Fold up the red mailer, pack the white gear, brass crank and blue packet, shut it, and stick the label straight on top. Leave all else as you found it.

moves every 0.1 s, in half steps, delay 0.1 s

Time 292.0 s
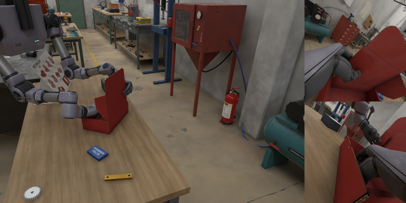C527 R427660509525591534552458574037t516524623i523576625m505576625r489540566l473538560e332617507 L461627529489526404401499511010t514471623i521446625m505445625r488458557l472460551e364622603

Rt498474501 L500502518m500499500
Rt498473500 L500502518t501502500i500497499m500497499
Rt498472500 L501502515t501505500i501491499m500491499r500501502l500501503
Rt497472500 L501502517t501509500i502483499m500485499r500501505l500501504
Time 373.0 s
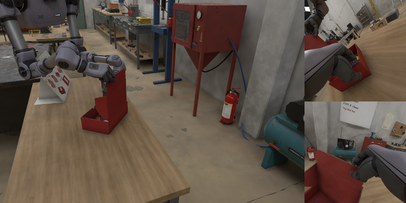C527 R451594492535584541594468486006t515535624i521558625m505554625r489540566l473538560e345589513 L432646554490593466528536589031t515476625i522431625m505430625r489460566l473462560e374591616

R492500502498500490500t500504500i500496500m500497500
R485502505495500480500t500504500i500495500
R468510508489500463500t501506498i500497499m500497498
R458518513486500451500t502518493i499491496m500491495r500500498l500500498
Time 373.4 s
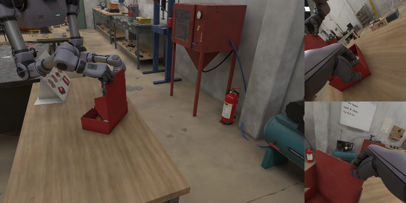C527 R449594493543581538590458487001t515537625i521555626m505551626r489540566l473538560e336591514 L432646554490593466528536589030t515476625i522431625m505430625r489460566l473462560e374591616

R454526515485500450500t504528486i499485492m500486491r500500497
R460532514487500453500t503528485i499481491m500484490r500500497l500500497
R468538511488500461500t502527487i498480491r500500497 Lm500503501
R474544510491500467500t502524488i498479491m500483490r500500497l500500498 Li500500501
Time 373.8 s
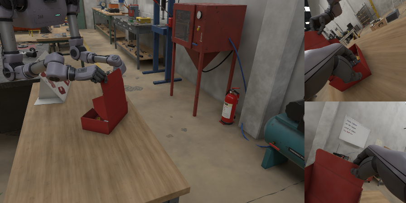C527 R442596495569565530570429493000t517544622i521558626m505551625r489541563l473538557e317591514 L433646553490593466528536589031t515476625i522431625m505430625r489460566l473462560e374591616

R481546507492500473500t502525487i498480492m500483490r500500497l500500498 Li500499500
R486548507494500478500r500501497l500500498
R490550507495500480500
R492552506493498481500t501520489r500501497l500501498
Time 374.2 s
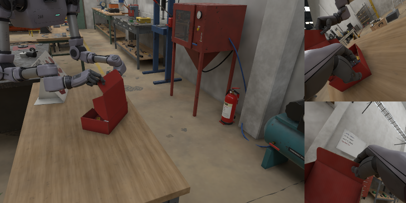C527 R439601496581552526554416498000t518548620i522560627m505555627r488541559l473538555e310589508 L433646553490593466528536589031t515476625i522431625m505430625r489460566l473462560e374591616

R494548505493498481500 Lm500503502
R497544504495500480500t502524487i498481492r500501498l500501498
R501548502493500477500t503527486i499483493l500501498
R504548500493500477500
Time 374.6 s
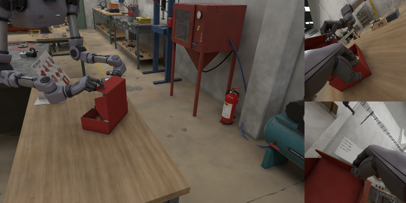C527 R438607496589539524540408502000t516543623i521556626m505557627r488542556l473539552e313589504 L433646553490593466528536589031t515476625i523430625m505430625r489460566l473462560e374591616

Rt503527486i499482492l500501499
R499518503502498510500 Li500500501
R494504505506498526500
R492498506508498532500 Li500501500m500503501
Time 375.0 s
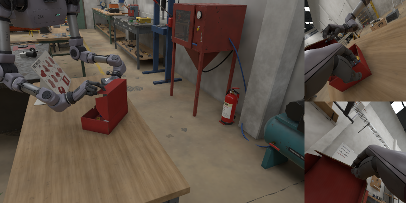C527 R439609496591533523533406504000t516542623i521556626m505559627r488543556l472540551e315589504 L433646553490593466528536589031t515476625i523430626m505431626r489460566l473462560e374591616

R492494506509498533500
R494492505509498533500
R495488504508500532500
R497486504509500529500
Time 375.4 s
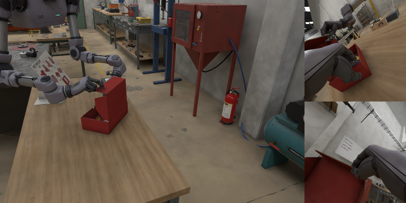C527 R437606496583548526550414499000t516542623i521556626m505557627r488543556l472540551e310589507 L433646553490593466528536589030t515476625i522431625m505431625r489460566l473462560e374591616

R501486502509500529500
R503484501509500529500
R504482500508500527500
R504484500507500525500t504528485m500480490
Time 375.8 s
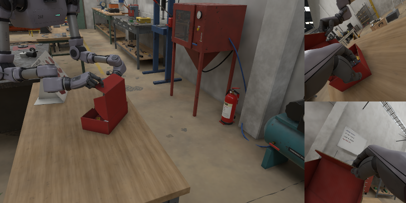C527 R437602496574561529565424494000t516542623i521555626m505555627r488543556l472540551e312591514 L433646553490593466528536589031t515476625i522431625m505430625r489460566l473462560e374591616

R503490501504500518500
hold
hold
Lm500503501
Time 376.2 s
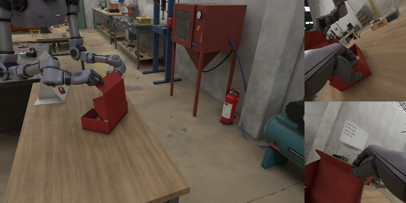C527 R438600496568567531572431492000t516543623i521556626m505554627r488543556l472540551e314591515 L433646553490593466528536589031t515476625i522431625m505431625r489460566l473462560e374591616

Rt502521490i499487495m500486493
R498502501t501507497i500495498m500495498 Lm500503500
R496502502t500499500i500501500m500501500
R495500503
R495498503501500502500i500501500 Lm500503501
R491494504502500504500t500500499m500500499
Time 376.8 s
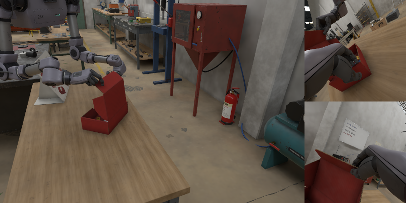C527 R437600496567567531572431492002t516540623i521558626m505557627r488543556l472540551e314591515 L433646553490593466528536589031t515476625i522430625m505430625r489460566l473462560e374591616

R485488505503500505500t500498499i500503499m500502499
R473478508503500512500t500492500i501505499m500508498r500499503l500499502
R469466510506500517500t499487501i501508500m500511498r500498506l500499504
R504454509512500516500t499486501i501510500m500511499r500498506l500499504
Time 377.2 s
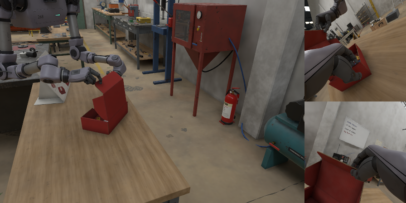C527 R433597498563571532576436491011t516535623i522561625m505562626r488542558l472539552e311591517 L433646553490593466528536589031t515476625i522430625m505430625r489460566l473462560e374591616

R546448505517500518500t499488501i501510500m500509500r500499506l500499505
R573458496513500527500l500499504
R573474490504502542500t500497501i500503500m500502500r500500503l500499503
R558492486494504554500l500500502
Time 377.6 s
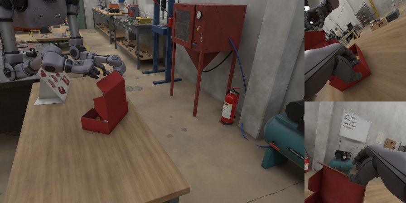C527 R441588498551577539586451486035t515522624i523572625m505572625r489540565l473538558e333592518 L433646553490593466528536589031t515476625i522430625m505430625r489460566l473462560e374591616

R544502486487504561500l500500501 Li500501499
R526508490488504554500 Lm500504501
R516506492492504544500
R505506496494502525500 Li500501500
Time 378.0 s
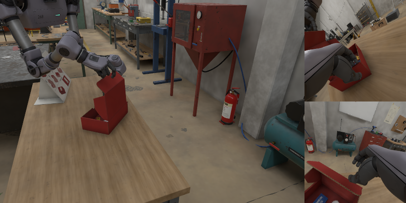C527 R449589495518592534598486484036t515521625i523572625m505572625r489540566l473538559e358585521 L433646553490593466528535589031t515476625i523431625m505430625r489460566l473462560e374591616

R502502499
hold
hold
R498508501502500504500
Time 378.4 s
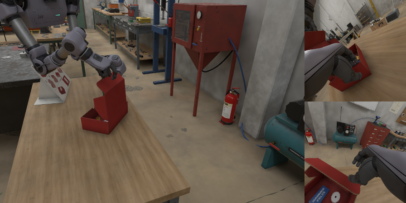C527 R449590495511594532598493484036t515521625i523572625m505572625r489540566l473538559e361584522 L433646553490593466528536589031t515476625i522431625m505430625r489460566l473462560e374591616

R498516501503500507500 Li500501501
R496528500504500514500
R492538502504500518500
R483536506504500514500
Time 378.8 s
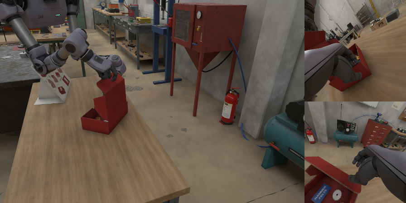C527 R448594495505594534599501484036t515521625i523572625m505572625r489540566l473538559e361584521 L433646553490593466528536589030t515476625i522431626m505430625r489460566l473462560e374591616

R476530509
R470526507
R470526507501500502500 Li500500499m500504501
R475530507501500506500t500499500
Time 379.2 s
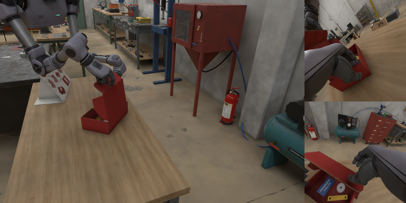C527 R443600496501594535599505484035t516522625i523572625m505572625r489540566l473538559e356586523 L433646553490593466528536589030t515476625i522431626m505430625r489460566l473462560e374591616

R479534508502500510500t499499500
R487538506503500512500
R495540503504500514500
R500540500505500515500
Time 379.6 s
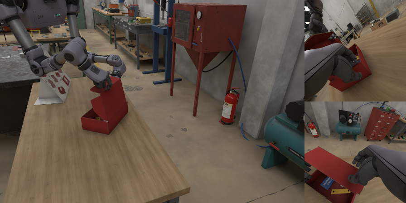C527 R439606498494593537598512484036t515521625i523572625m505572625r489540566l473538559e355587523 L433646553490593466528536589030t515476625i522431625m505431625r489460566l473462560e374591616

R504538498506500517500
R508534498504500518500t499501499
R510530498503500516500t498502499 Li500500501
R506520499502500510500t498504499
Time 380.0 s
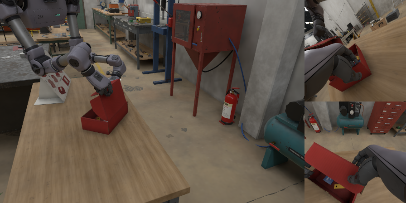C527 R440613497483590541596525485039t516518624i523572625m505572625r489540566l473538559e359585521 L433646553490593466528536589031t515476625i522431625m505430625r489460566l473462560e374591616

Rt499508499i500498500m500497499
Rt499510499i500497500r500500499l500500499
Rl500500498
Rr500500499
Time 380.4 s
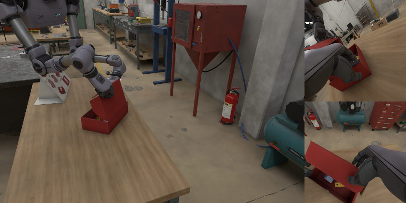C527 R440614497480589541595528485037t516518624i523570625m505571625r489540564l473538559e360585521 L433646553490593466528536589031t515476625i522431626m505430625r489460566l473462560e374591616

R500506500t500509499m500498500r500500499l500500498 Li500500499
hold
Rr500500499
R498504501
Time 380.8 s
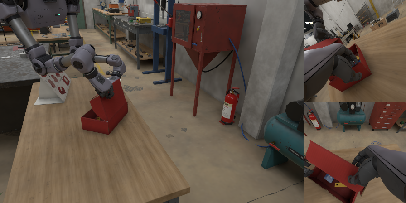C527 R441615497480589541595528485036t516519624i523570625m505570625r489541563l473538556e360585520 L433646553490593466528536589031t515476625i523430625m505430625r489460566l473462560e374591616

R493506503500500496500r500500499l500501499
R479514508496500486500r500501498l500501498 Li500501500
R462524513492500473500r500501498 L497510504
R449534518489500457500t499507499m500499500r500501498l500501498 L496494506
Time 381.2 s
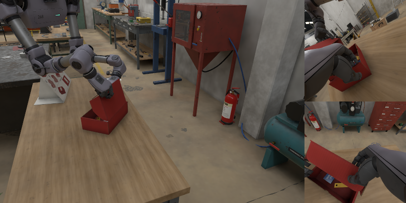C527 R439616498486591539596522484036t516519624i523570625m505571625r488541561l473539555e353588524 L433646553490593466528536589031t515476625i522431625m505431625r489460566l473462560e374591616

R440540519486500447500t499505500r500500498 L496476511
R442546518485500445500t499504500i500501500 L497462526
R449548518485500445500t499503500m500501500r500500501l500499500 L501452544i500499500m500499499
R454550515484500448500t499502499i500502500r500500502l500499501 L502450561m500497499
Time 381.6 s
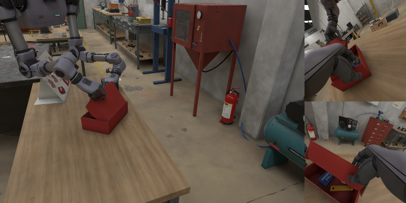C527 R429623501519594529598485485036t516520625i523571625m505571625r488542558l472539553e325593532 L432640557490594467528534590028t515476625i522431625m505434626r489460566l473462560e372592620

R462550513485500450500r500499503l500499502 L500454566
R468550511488500455500m500499500 L500462557
R475546507490502460500t499507499i500498499m500496499 L502474541m500499500
R481538502491502467500 L501486522
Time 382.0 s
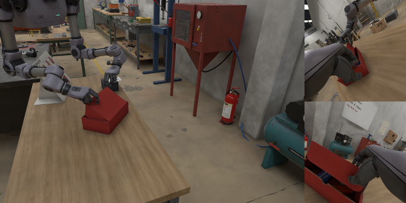C527 R422632503549585520587453488039t516518624i523572625m505573625r489541561l473538555e307591533 L433631569490594468528534590030t515476625i523430625m505431625r489460566l473462560e372593632

R487532501494500472500m500495499
R489530501493500477500i500498500
R491526500495500480500
R496516500497502488500m500494498
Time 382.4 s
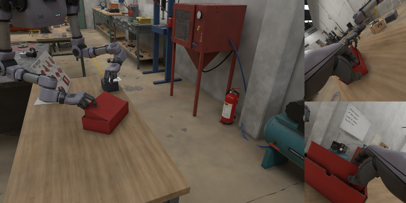C527 R420639504564575516577437491038t516520624i523572625m505573626r489541562l473538555e301590527 L433630571490594468528534590031t515476625i523430625m505431625r489460566l473462560e372593633

Rt500506499l500500501
hold
hold
R498498501502498510500t500504500i500499500m500496499
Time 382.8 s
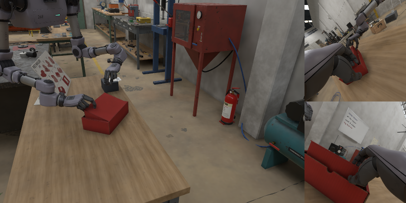C527 R419640504566573514575434491038t516519624i523571625m505573625r489541562l473538556e300589526 L433630571490594468528534590031t515476625i523430625m505431625r489460566l473462560e372593633

R497494499505498520500t500501500i500499500m500499500
R496492500507500525500t500499500i500501500m500501500
R496492500508502527500
R494494501509502533500i500501500
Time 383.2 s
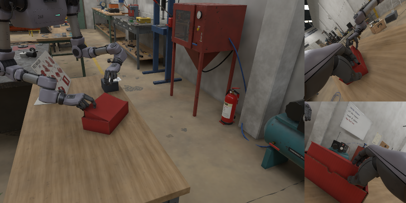C527 R418639504556581518583445489040t516518624i523572625m505576626r489541562l473538556e303590532 L433630571490594468528534590031t515476625i523430625m505431625r489460566l473462560e372593633

R494496501511500537500t500499500i500502500m500500499
R494502501512500541500t500496500i500504500m500501499
R496510500512500545500t500494500i501507500m500505499r500500502l500500501
R496518500511502541500i501506500m500504500r500500503l500499502
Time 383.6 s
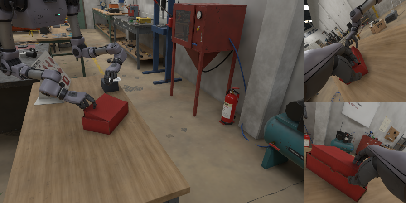C527 R416639504533591526594470486046t516516624i523576625m505580625r489541562l473538556e310591534 L433630571490594468528534590031t515476625i523430625m505431625r489460566l473462560e372593633

R496522500509500533500r500500503l500499502
R496522500506500522500t499499500i500502500r500500502l500500502
R496520502502500510500l500500501
R495520503r500500501l500500501
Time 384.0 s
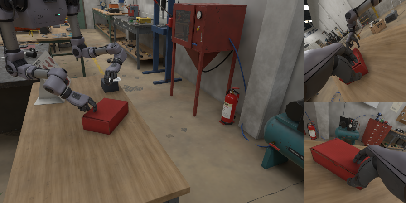C527 R415643505514594531598490484055t515512624i524581625m505584625r489540565l473538559e316592534 L433630571490594468528534590031t515476625i523430625m505431625r489460566l473462560e372593633

R495518503501500502500m500498500
hold
Rm500497501
hold
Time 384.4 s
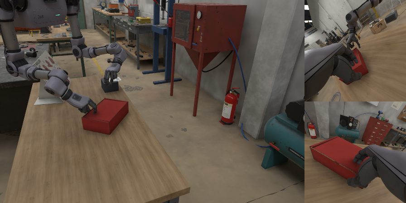C527 R415644505515594531598490484055t515512624i524581625m505583624r489541566l473538559e315592534 L433630571490594468528534590031t515476625i523430625m505431625r489460566l473462560e372592633

hold
R494498501m500497502
R494484501
R496462502m500496501
R503444501m500499499
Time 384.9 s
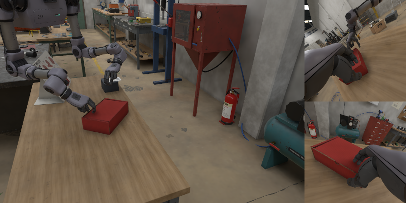C527 R414641505513594531598491484053t515512624i524581625m505580626r489541566l473538559e315592534 L432630571490594468528534590031t515476625i523430625m505431625r489460566l473462560e372593633

R502446499m500501499 L500500500
R500458500
R500480500
hold
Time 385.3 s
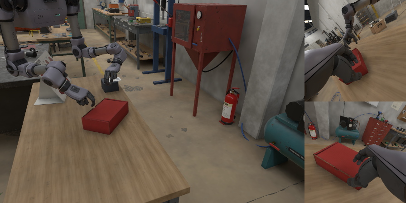C527 R414632505513594531598492484054t515512624i524581625m505581625r489541566l473538559e315592535 L432630571490594468528534590031t515476625i523430625m505431625r489460566l473462560e372593633

hold
hold
R510484480496500497500
R522466457493502494500
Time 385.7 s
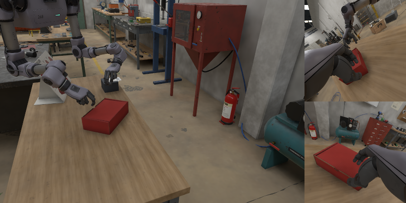C527 R415631504514594531598491484054t515512624i524581625m505581625r489541566l473538559e316592534 L432630571490594468528534590031t515476625i523430625m505431625r489460566l473462560e372593633

R531450439489502492500
R533440434489502490500
R534434431487504491500
R533430429486504489500
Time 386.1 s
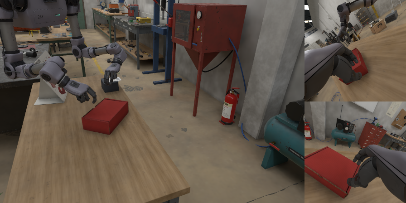C527 R421619490520595523597484483054t515512624i524581625m505581625r489541566l473538559e319592521 L432630571490594468528534590031t515476625i523430625m505431625r489460566l473462560e372593633

R533424429486504489500
R530424433488504488500
R529420435488506488500
R528416434488506488500
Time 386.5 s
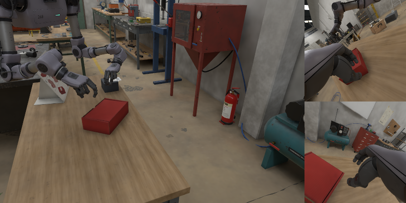C527 R428603475528595513595474482054t515512624i524581625m505581625r489541566l473538559e323590507 L432630571490594468528534590031t515476625i523430625m505431625r489460566l473462560e372593633

R524414438488504488500
R523410441487504486500
R518410445487504486500
R517406446486506489500
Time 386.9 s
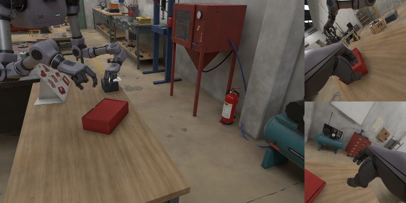C527 R433585462537593504592464482054t515512624i524581625m505581625r489541566l473538559e326586493 L432630571490594468528534590031t515476625i523430625m505431625r489460566l473462560e372593633

R514406449488506488500
R513402452488504488500
R507404455488504488500
R504400456488506488500
